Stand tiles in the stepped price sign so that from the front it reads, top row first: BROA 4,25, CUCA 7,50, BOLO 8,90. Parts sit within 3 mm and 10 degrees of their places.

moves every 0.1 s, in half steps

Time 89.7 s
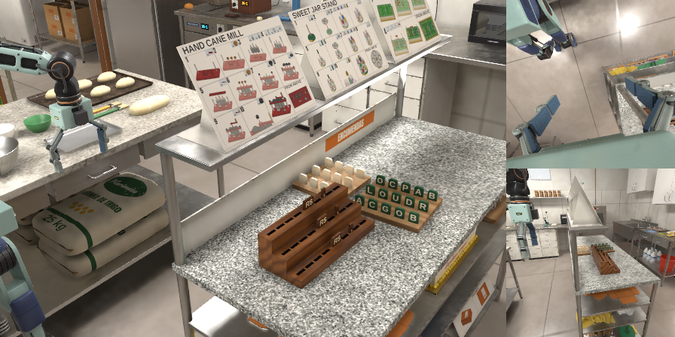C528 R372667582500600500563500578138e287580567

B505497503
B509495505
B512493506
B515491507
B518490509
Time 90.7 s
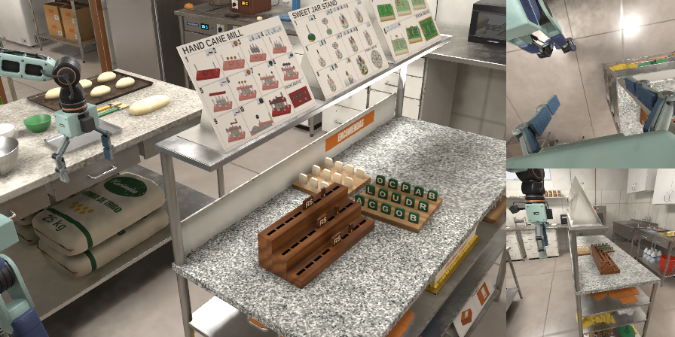C528 R380667568500600500557500582138e296580548

B535480518
B538479520
B541477521
B544476522
B547474524
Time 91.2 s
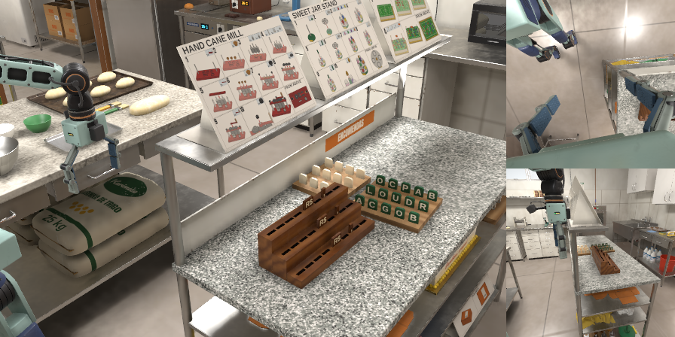C528 R390667554500600500550500586138e307580528

B549473525
B550472526
B552471527
B555470528
B558469530
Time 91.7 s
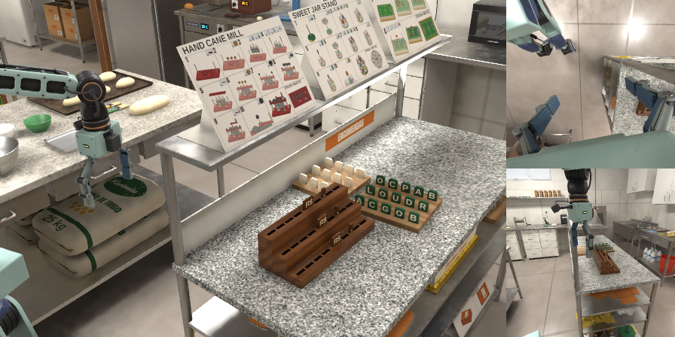C528 R402667539500600500542500591138e324580503

B559468531
B560467531
B561467531
B563466532
B563466532
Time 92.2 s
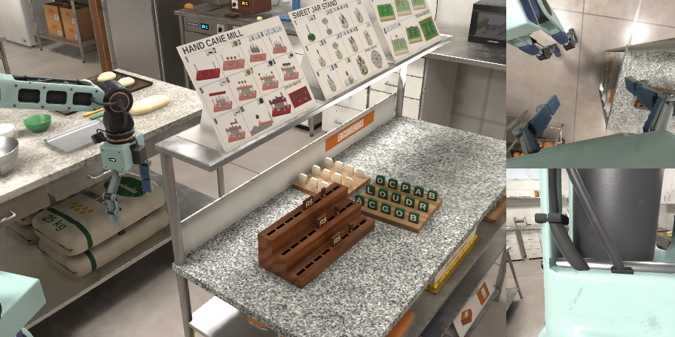C528 R423667519500600500530500595138e347580476

B565465533
B565465533
B565464534
B566464534
B566464534
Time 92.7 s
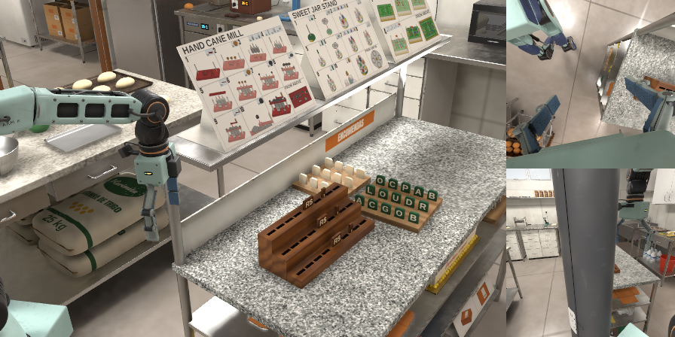C528 R443667504500600500518500598138e376580450

B566465534
B567464534
B567464534
B566464534
B565465534
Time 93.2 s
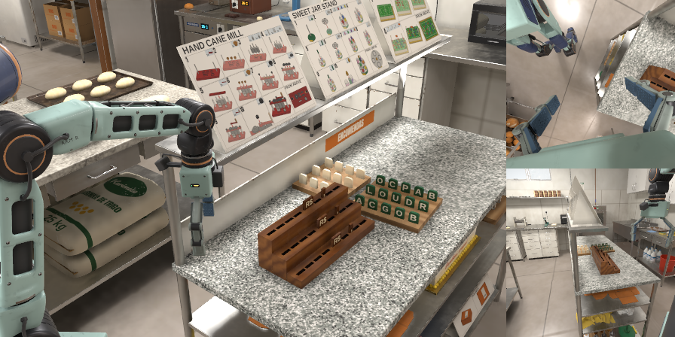C528 R470667489500600500504500600138e408580428

B565465533
B564465532
B562466532
B562467532
B561467531
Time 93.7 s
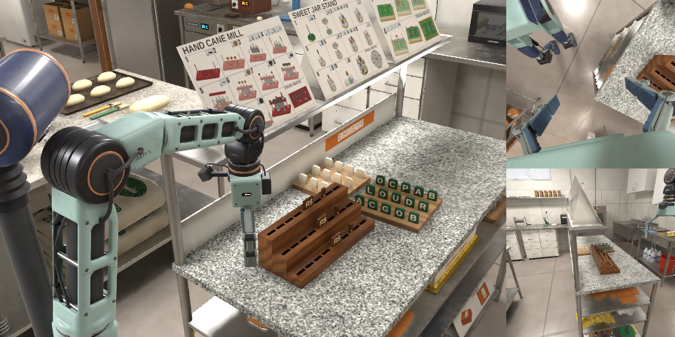C528 R495667480500600500492500600138e441580411

B558468529
B557468530
B555470529
B553471527
B551472526
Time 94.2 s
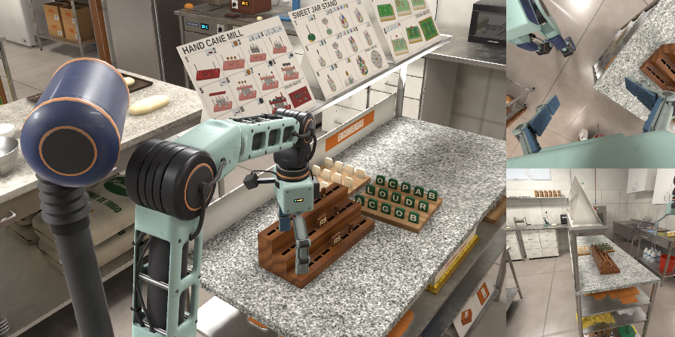C528 R517667474500600500481500598138e472580399

B549473525
B547474524
B544476523
B541477521
B539478520
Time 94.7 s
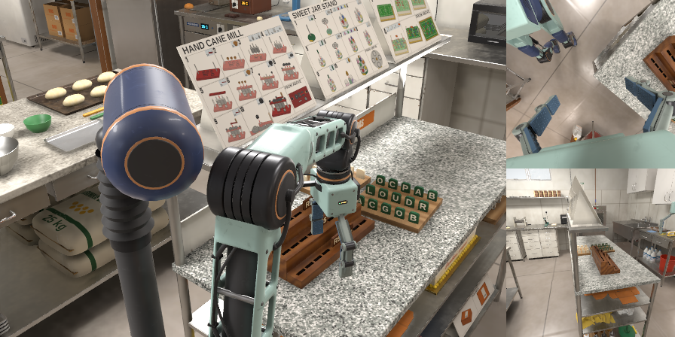C528 R536667470500600500473500596138e498580393

B536480519
B533482517
B531483516
B528484514
B524486513
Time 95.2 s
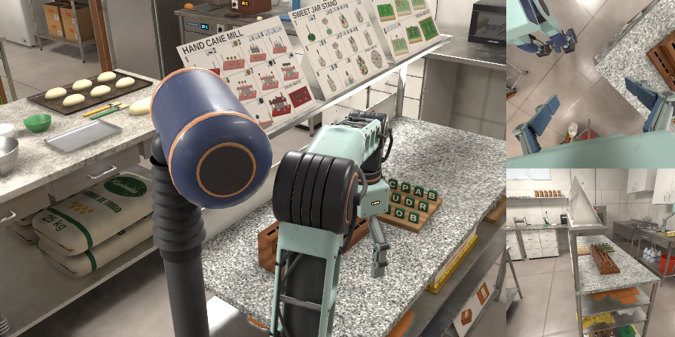C528 R550667469500600500467500594138e517580389

B521488511
B519489510
B516491508
B512493506
B509495505
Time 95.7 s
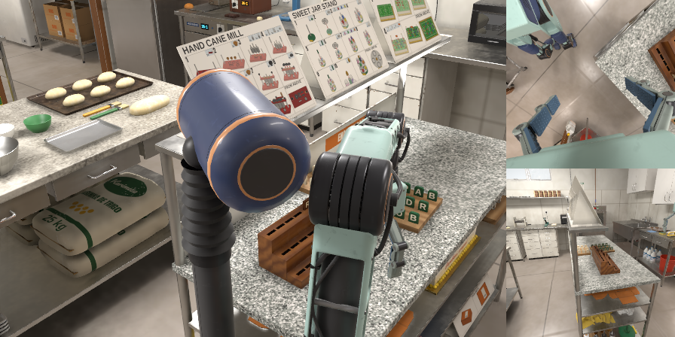C528 R556667469500600500464500593138e527580388

B505497503
B502498501
B503498502
B506497507
B511495512
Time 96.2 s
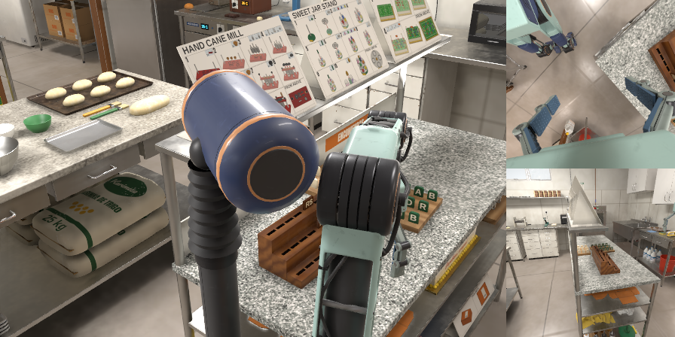C528 R558667469500600500462500593138e530580387

B516493518
B522490523
B527487529
B531485533
B535484538
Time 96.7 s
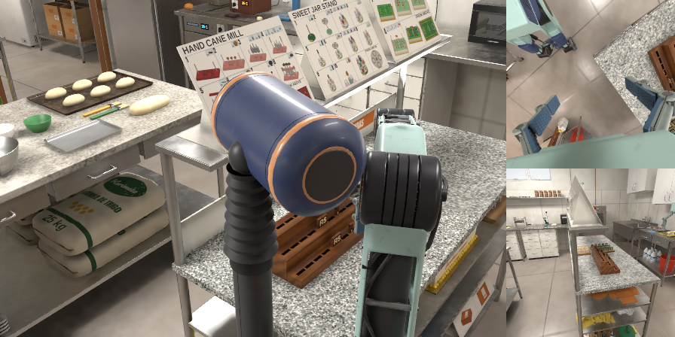C528 R562667473500600500453500588138e542580388

B540482543
B545480548
B548479551
B552478556
B554477559
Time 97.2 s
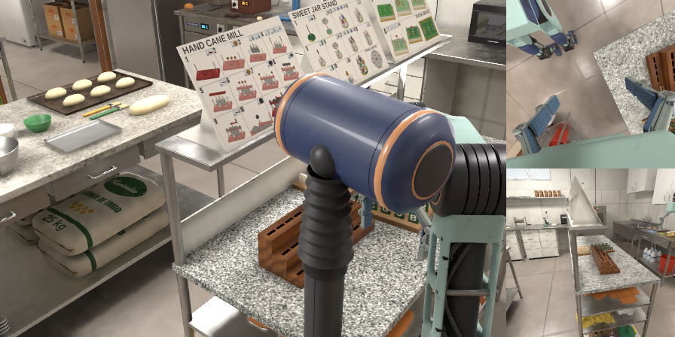C528 R569667480500600500436500577138e565580393

B558475562
B560474563
B563473567
B565473570
B566473570
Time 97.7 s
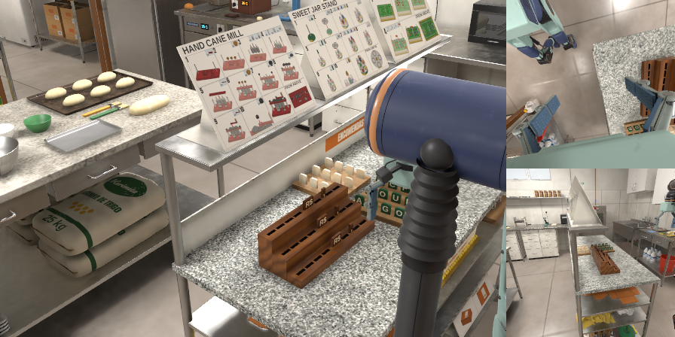C528 R577667492500600500419500559138e594580407

B568472572
B568472572
B568472573
B568472573
B568472572
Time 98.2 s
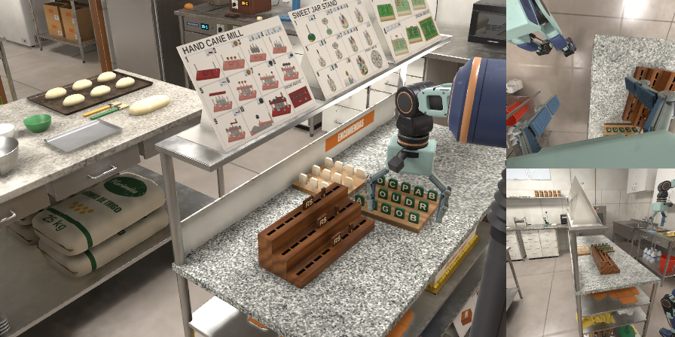C528 R581667507500600500406500535138e621580429

B566472570
B564473569
B562474567
B561474565
B559475562
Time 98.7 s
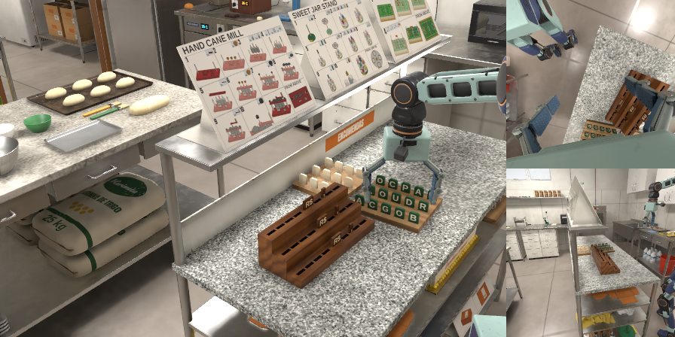C528 R581667521500600500400500510138e640580456

B556476560
B553477557
B548479552
B544480548
B540482544
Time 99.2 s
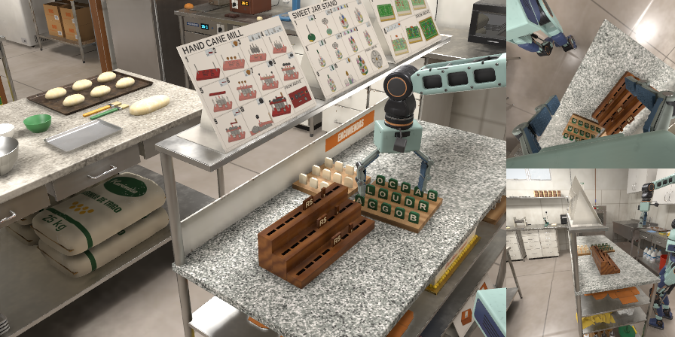C528 R579667531500600500400500491138e649580481

B536484539
B532485535
B528487530
B522489524
B518492519
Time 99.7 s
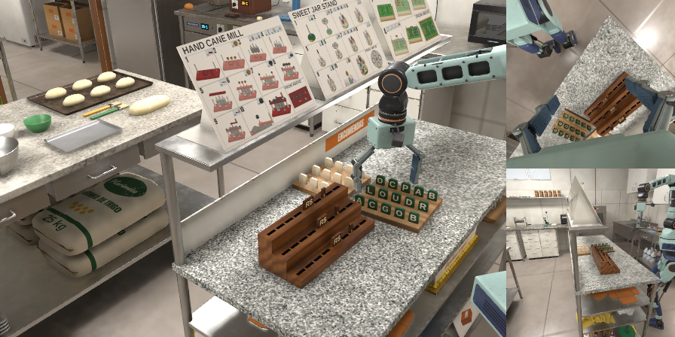C528 R576667538500600500403500478138e653580497

B513494514
B508496509
hold
hold
hold
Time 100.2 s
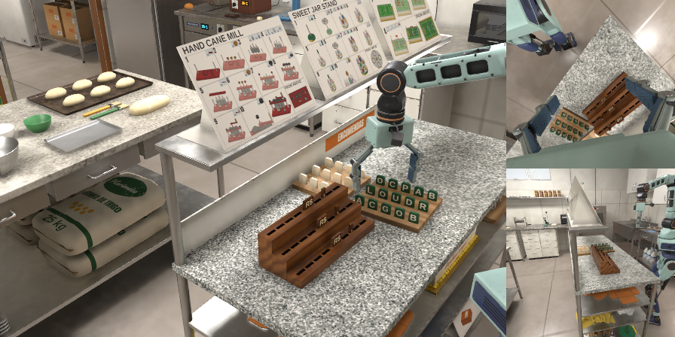C528 R576667539500600500403500476138e653580501

hold
hold
B501499504
B502497513
B505495526
B508492539
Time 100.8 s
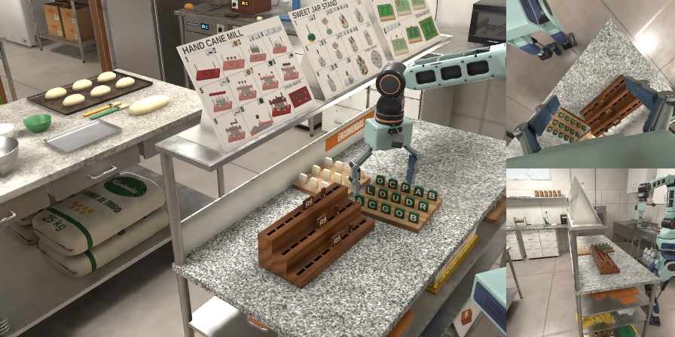C528 R574667535500600500404500470138e653580501

B510490551
B511488561
B513487568
B514486572
B514486573
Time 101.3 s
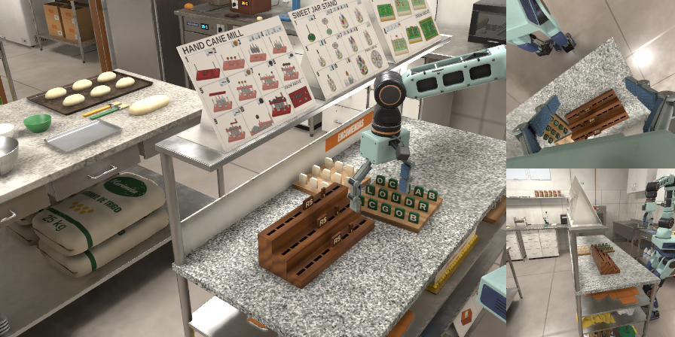C528 R569667519500600500415500448138e654580505

B514486574
B514487573
B513487567
B511489559
B509490550
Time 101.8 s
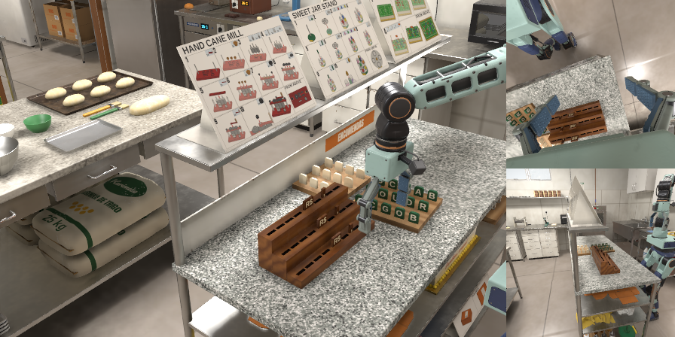C528 R568667503500600500429500429138e654580510

B507492540
B505495527
B503498514
hold
hold
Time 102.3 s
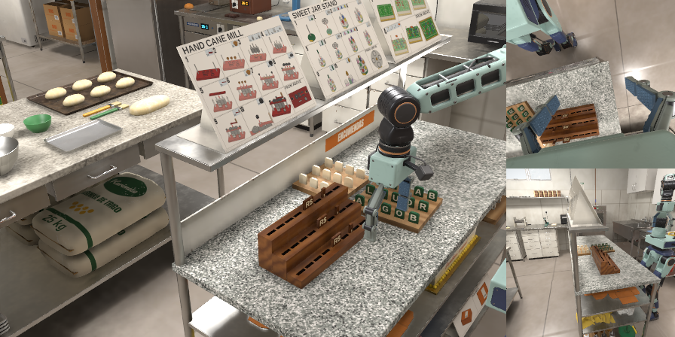C528 R568667497500600500436500423138e653580511

hold
hold
hold
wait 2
Re498500510
hold
